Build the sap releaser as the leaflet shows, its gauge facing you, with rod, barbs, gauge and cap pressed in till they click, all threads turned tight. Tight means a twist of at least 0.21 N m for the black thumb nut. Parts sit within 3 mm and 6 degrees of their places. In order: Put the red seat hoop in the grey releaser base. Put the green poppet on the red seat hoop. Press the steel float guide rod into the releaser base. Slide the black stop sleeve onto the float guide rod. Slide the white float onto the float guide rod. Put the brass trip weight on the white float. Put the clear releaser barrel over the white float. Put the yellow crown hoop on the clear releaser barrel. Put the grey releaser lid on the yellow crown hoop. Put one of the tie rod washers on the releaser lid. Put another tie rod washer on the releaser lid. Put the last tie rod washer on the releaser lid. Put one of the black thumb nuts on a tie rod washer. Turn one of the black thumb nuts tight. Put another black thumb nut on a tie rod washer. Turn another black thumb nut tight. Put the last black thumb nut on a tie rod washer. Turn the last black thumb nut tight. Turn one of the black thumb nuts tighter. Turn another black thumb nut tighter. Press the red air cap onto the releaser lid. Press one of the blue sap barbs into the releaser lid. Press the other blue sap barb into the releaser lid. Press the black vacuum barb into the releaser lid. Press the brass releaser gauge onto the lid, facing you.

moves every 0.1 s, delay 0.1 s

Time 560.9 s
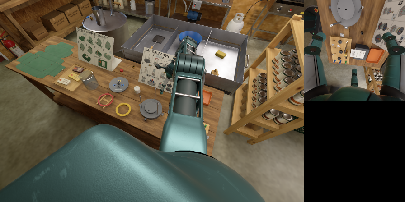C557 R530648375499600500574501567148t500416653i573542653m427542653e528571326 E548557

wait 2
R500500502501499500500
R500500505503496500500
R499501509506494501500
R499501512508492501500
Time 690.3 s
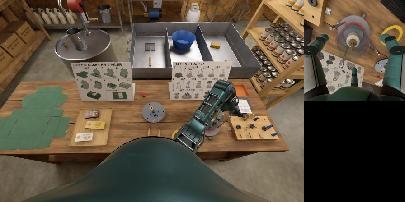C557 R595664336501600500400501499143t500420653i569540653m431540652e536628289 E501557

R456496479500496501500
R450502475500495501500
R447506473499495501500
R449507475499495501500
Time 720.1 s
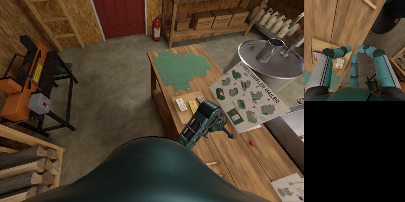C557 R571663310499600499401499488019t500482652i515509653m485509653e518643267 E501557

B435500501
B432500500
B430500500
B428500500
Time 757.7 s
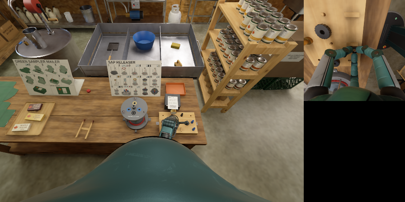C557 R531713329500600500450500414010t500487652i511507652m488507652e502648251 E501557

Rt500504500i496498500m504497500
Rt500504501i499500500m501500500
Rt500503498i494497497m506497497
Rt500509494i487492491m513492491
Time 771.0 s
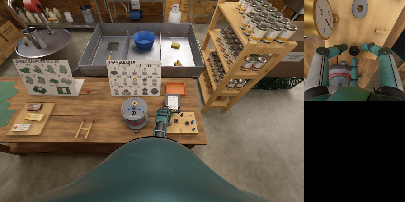C557 R521711344500600500464500407042t500471653i525515652m475515652e503646263 E501557

hold
hold
Rt500503500i498499500m502499500
Rt500505500i496498500m504498500
Rt500505500
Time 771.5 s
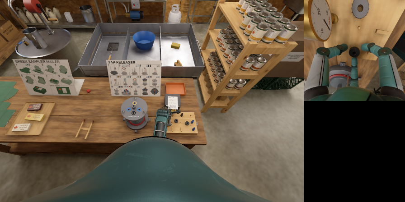C557 R521712344500600500464500407039t500472653i524514652m476514652e503646263 E501557

Rt500505500i496498500m504498500
Rt500505500i496498500m504498500
Rt500505500i496498500m504498500
Rt500505500i496498500m504498500
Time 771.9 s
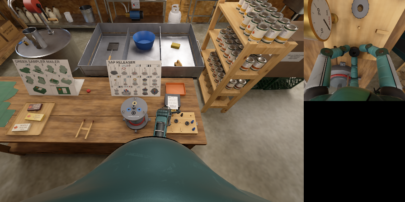C557 R521712344500600500464500407028t500479653i520511652m480511652e503646263 E501557

Rt500501500i496498500m500500501
Rt500504498i496498498m504498498
Rt500510495i489494494m512493494
Rt500513494i486492492m515491492
Rt500512495
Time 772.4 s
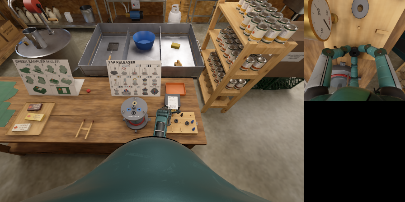C557 R521712344500600500464500407024t500481652i517510652m482511652e503646263 E501557

Rt500511495
hold
hold
R500489500
R499477501
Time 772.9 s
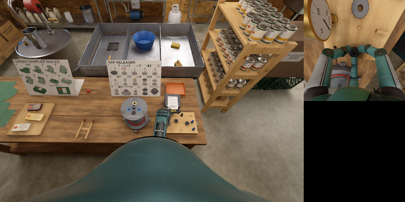C557 R521712344500600500464500407023t500482652i517510652m482510652e503646263 E501557

R498466502
R497461503
R495460506500499500500t500512494m515491492
R493464508499498500500t500513494i485491492m517490491
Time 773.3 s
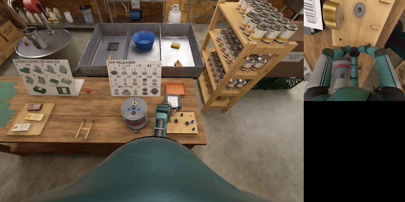C557 R520697345500600501464500407023t500482652i517510652m482510652e503646263 E501557

R486464513499496500500t500515493i483490491m519489490
R479463519500495500500i482490490m520488489
R470462525500494500500i482490490
R464463527499493501500i482490490m519488489
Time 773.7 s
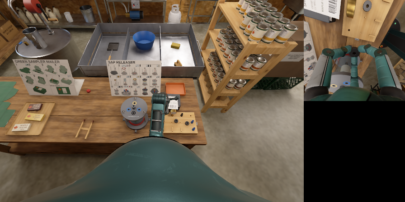C557 R513681351500600500470500405022t500482652i517510652m482510652e502645270 E501557

R460464527499492501500
R459467525500492500500
R458473523500493500500
R459481520500494500500
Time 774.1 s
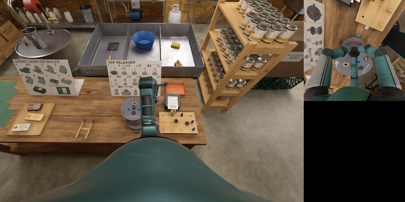C557 R496666362500600500481500402022t500482652i517510652m482510652e498639285 E501557

R457490518500493501500
R456499516500493501500
R462508513500494500500
R471513509501495500500
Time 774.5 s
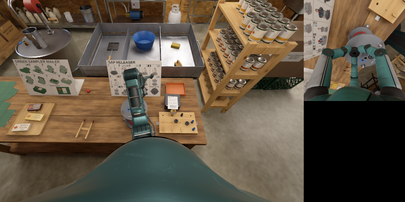C557 R477663370500600499491499400022t500482652i517510652m482510652e490633294 E501557

R484515504
R494513501
R500509500
hold
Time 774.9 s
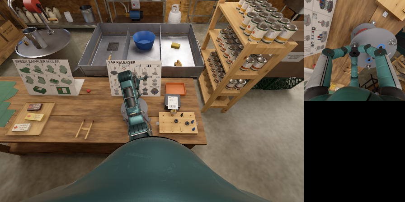C557 R471669372500600500494500400022t500482652i517510652m482510652e487632294 E501557

hold
hold
R499501499
R499503499501500500500
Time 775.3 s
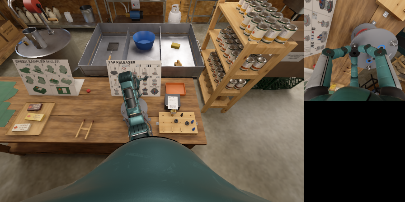C557 R471670372500600500494500400022t500482652i517510652m482510652e487633294 E501557

R500503500
R501503500
R500504500
R500504500
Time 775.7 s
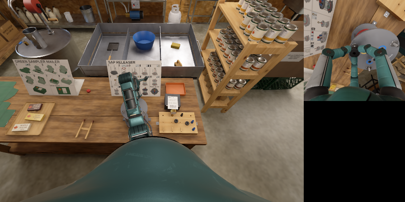C557 R471671372500600501494501400022t500482652i517510652m482510652e487633293 E501557

R500503500
R500504500
hold
R500504500
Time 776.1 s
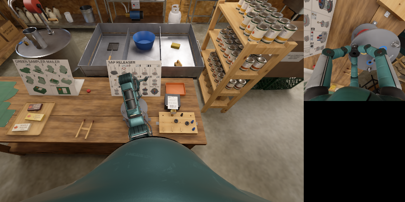C557 R471672372500600501494501400022t500482652i517510651m482510652e487633293 E501557

Rm519488489
Rm519488489
Rm519487489
R501503500m519487489
R502503500m519487489
